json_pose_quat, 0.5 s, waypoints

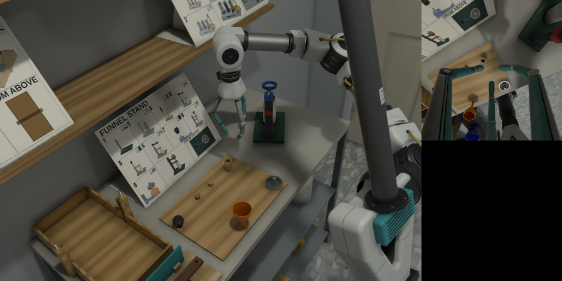R 609 -33 177, 2 -2 -100, -75 -66 0, 43, tips 0 -28 199, 24 14 200, -24 14 199. Base. Camera -93 604 925, 62 -47 -64, -67 -74 -10
{"arm": {"position": [0.609, -0.033, 0.177], "rotation": [0.008, 0.911, -0.411, 0.012], "gripper": 0.043, "thumb": [0.000, -0.028, 0.199], "index": [0.024, 0.014, 0.200], "middle": [-0.024, 0.014, 0.199]}, "base": [0.000, 0.000, 0.000]}

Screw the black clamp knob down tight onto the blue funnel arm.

{"arm": {"position": [0.586, 0.136, 0.130], "rotation": [0.002, 0.994, -0.110, 0.003], "gripper": 0.044}}
